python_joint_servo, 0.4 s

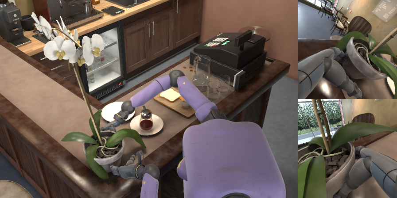R joints -53 121 42 100 132 -17 31, 556 -264 81, 3 73 -68, 100 -8 -4, 83, tips 16 -13 103, 26 97 105, 7 97 105. L joints 74 13 -77 112 23 -68 152, 470 -123 91, 18 -92 -35, -90 -29 31, 83, tips 17 11 104, 26 -94 106, 7 -94 106. Torso joints 429. Camera 334 962 1237, 1 -81 -59, -100 1 -2
right.servo_j([-0.920, 2.111, 0.734, 1.744, 2.308, -0.302, 0.532])
right.gripper.move(0.083)
right.move_thumb(0.016, -0.013, 0.103)
right.move_index(0.026, 0.097, 0.105)
right.move_middle(0.007, 0.097, 0.105)
left.servo_j([1.287, 0.233, -1.352, 1.960, 0.400, -1.195, 2.659])
left.gripper.move(0.083)
left.move_thumb(0.017, 0.011, 0.104)
left.move_index(0.026, -0.094, 0.106)
left.move_middle(0.007, -0.094, 0.106)
torso.move(0.429)

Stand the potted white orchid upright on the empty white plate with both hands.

right.servo_j([-0.931, 2.113, 0.758, 1.760, 2.313, -0.304, 0.511])
right.gripper.move(0.079)
right.move_thumb(0.022, 0.006, 0.108)
right.move_index(0.026, 0.064, 0.108)
right.move_middle(0.007, 0.092, 0.107)
left.servo_j([1.289, 0.230, -1.353, 1.943, 0.402, -1.131, 2.628])
left.gripper.move(0.073)
left.move_index(0.026, -0.082, 0.109)
left.move_middle(0.007, -0.092, 0.107)
